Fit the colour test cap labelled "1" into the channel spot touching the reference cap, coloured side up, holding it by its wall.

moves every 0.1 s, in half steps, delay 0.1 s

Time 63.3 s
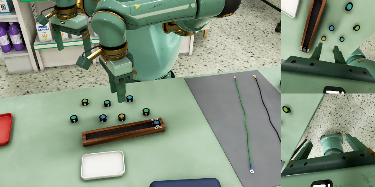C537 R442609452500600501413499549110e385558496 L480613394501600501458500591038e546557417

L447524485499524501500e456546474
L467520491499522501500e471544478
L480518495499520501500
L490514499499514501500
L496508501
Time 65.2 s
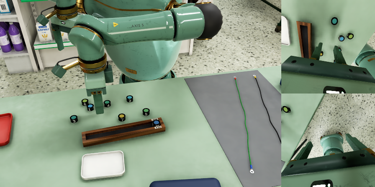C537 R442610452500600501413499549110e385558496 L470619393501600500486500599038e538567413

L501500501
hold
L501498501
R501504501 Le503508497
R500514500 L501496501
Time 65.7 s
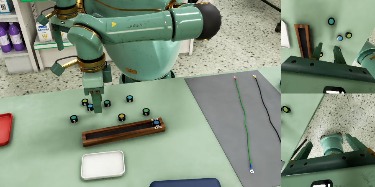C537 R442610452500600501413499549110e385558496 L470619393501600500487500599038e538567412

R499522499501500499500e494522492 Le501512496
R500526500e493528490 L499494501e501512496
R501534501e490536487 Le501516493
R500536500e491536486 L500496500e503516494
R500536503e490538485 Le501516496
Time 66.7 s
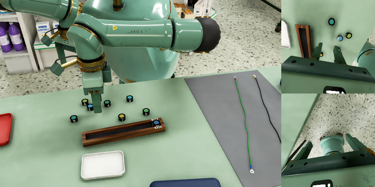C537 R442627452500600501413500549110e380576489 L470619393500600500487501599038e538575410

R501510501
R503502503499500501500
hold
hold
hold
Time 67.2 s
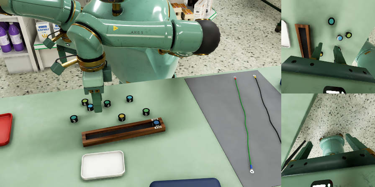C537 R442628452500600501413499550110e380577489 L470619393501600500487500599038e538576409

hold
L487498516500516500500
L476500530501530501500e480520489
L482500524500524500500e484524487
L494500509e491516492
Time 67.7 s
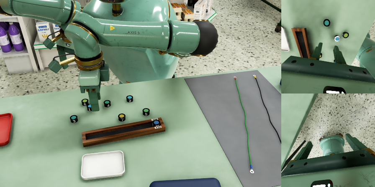C537 R442629452500600501413499550110e380578488 L466620396501600500501500600038e535579408

Le501504499
hold
L500502503500502500500e500512494
Re500500500 L496500507501510501500e490542482
L496498507501510501500e488546480
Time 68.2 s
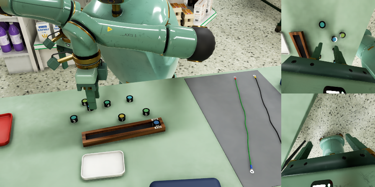C537 R442628452500600501413499550110e380577489 L466619397501600500503500600038e534583406

hold
hold
hold
hold
L500502503500502500500
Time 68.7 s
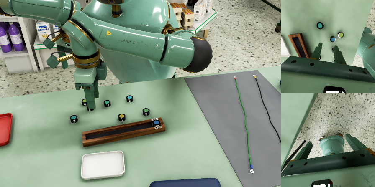C537 R442628452500600501413499550110e380578488 L466619397500600500506500600038e533586405

L497504509499508501500
L496502510499510501500
hold
hold
hold
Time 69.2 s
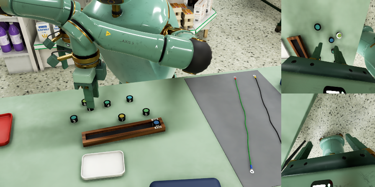C537 R442628452500600501413499550110e380578488 L465620398500600499511501599038e533587404

L499500501499502501500
hold
hold
hold
Le500492503
L500500503500502500500
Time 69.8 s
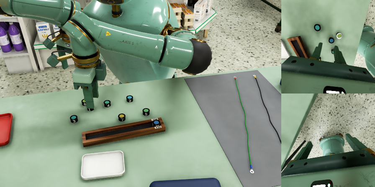C537 R442628452500600501413499550110e380577488 L465620398499600499512501599038e533587404

hold
hold
L500498500
hold
hold
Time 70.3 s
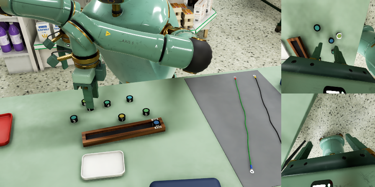C537 R442629452500600501413499550110e380577489 L465620398499600499513501599038e533586405

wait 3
L493502507503514508500
L486508511503524514500
L485518513504522513500
L486522514503514508500
L490522510
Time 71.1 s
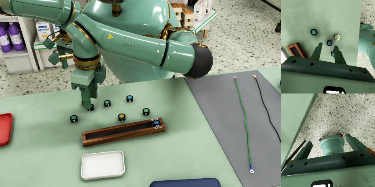C537 R442629452500600501413499550110e380577489 L462624401491600502527500596038e534592403

L496516504
L500510503
L501506501
L501504501
hold
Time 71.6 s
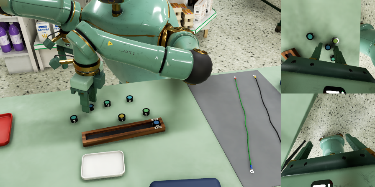C537 R442628452500600501413499550110e380577489 L461627401491600502528500596038e534594402

hold
hold
L501498501500500500478
hold
hold
hold
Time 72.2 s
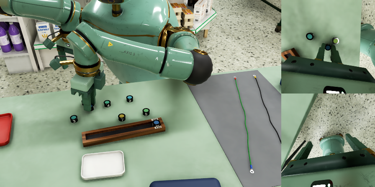C537 R442628452500600501413499550110e380577489 L461627401491600503528500596020e534594402

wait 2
L499486501
L500474500
L507458498500494500500e502476507
L518452493500488500500e511474508
L545464477499482499500e535476509
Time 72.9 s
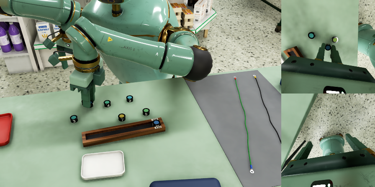C537 R442629452500600501413499550110e380577488 L463620401491600502524500597020e535589403

L570480462499480499500e562492508
L586492455500478500500e572506506
L589498452500476500500e572508509
L590498454499476499500e575506515
L590496454499476499500e568508516
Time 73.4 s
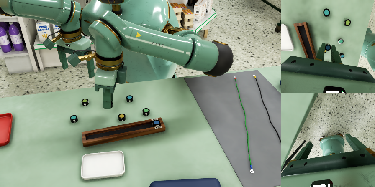C537 R442629452500600501413499550110e380577489 L481617390490599500505500600020e553590406

L584498457500474497500e555508518
L574500461500474497500e547508515
L558504470499478499500
L545508477499480499500
L527510487500482500500
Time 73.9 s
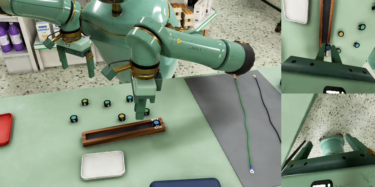C537 R442628452500600501413499550110e380577489 L500618380491600498484501599020e565592409

L513512493500486500500
L504510499
L501506501
L501502501
L501502501
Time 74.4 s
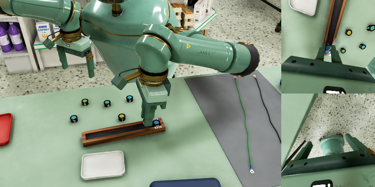C537 R442628452500600501413499550110e380577489 L503621379491600497476501597020e567593410

hold
hold
hold
L500500503
L503504506
L504506507
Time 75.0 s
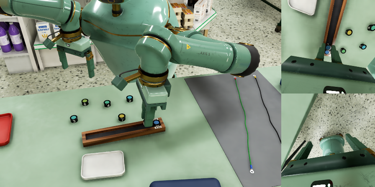C537 R442629452500600501413499550110e380577489 L503622379491600497476501597020e568594410

hold
L501504501
L501506501
L501508501
L503508503
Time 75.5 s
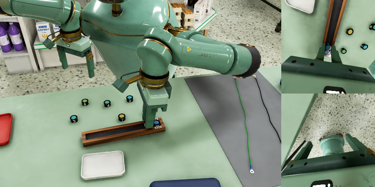C537 R442628452500600501413499550110e380577489 L504624379491600497476500597020e569595410

L503508503
L503506503
L501504501
L501504501
hold
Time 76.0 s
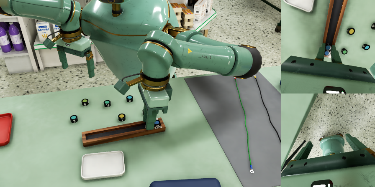C537 R442628452500600501413499550110e380577489 L504625380491600496476501597020e569596410

L501506501
hold
hold
L501500501
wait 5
L501498501
hold
hold
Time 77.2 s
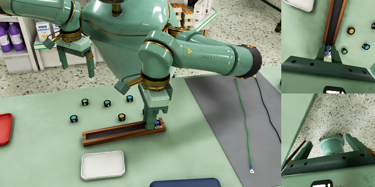C537 R442628452500600501413499550110e380577489 L504625380491600497476500597020e569595411

L501498501
hold
hold
hold
L501500501500500500514
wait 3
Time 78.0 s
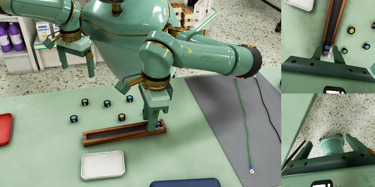C537 R442628452500600501413499550110e380577489 L505625380491600497476500597034e570595411

L501492501
L501482501
L500464500496500499500
L500444500489498497500
L500428497482498496500
L501418496479498493500
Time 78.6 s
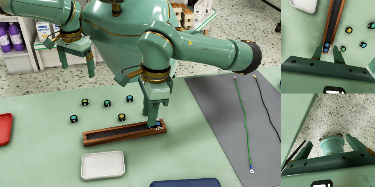C537 R442629452500600501413499550110e380577489 L505616379492599492475506597034e568589412

L500424497479498493500e488438521
L501440499484498496500
L503462500490500499500
L501484499496500499500
L500496500
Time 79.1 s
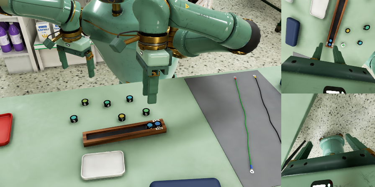C537 R442628452500600501413499550110e380577489 L505601378496598478475520595034e566579416

hold
hold
hold
hold
hold
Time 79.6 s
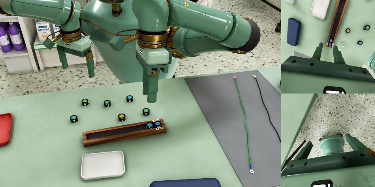C537 R442628452500600501413499550110e380577489 L505601378496598478475520595034e566579416

hold
hold
hold
hold
hold
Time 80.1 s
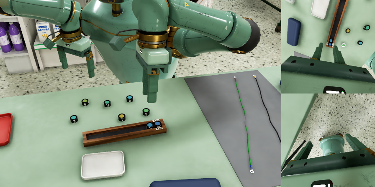C537 R442628452500600501413499550110e380577489 L505601378496598478475520595034e566579416

done
